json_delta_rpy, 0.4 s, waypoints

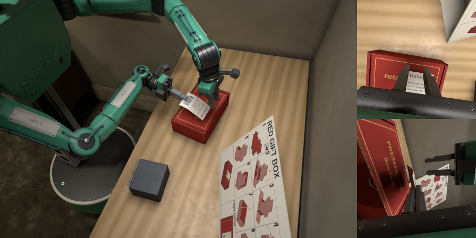R 611 181 141, 98 -10 -18, 18 -1 98, 0. L 735 185 165, 17 -2 -98, -10 -99 0, 30. Base. Camera 922 -419 905, -31 52 -80, 91 41 -8

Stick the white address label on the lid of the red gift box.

{"right": {"position": {"x": 4.6, "y": -9.2, "z": 0.3}}, "left": {"position": {"x": 4.1, "y": -10.0, "z": 0.5}}, "base": {"forward": -5.3, "left": 9.9, "turn_left": 0.0}}
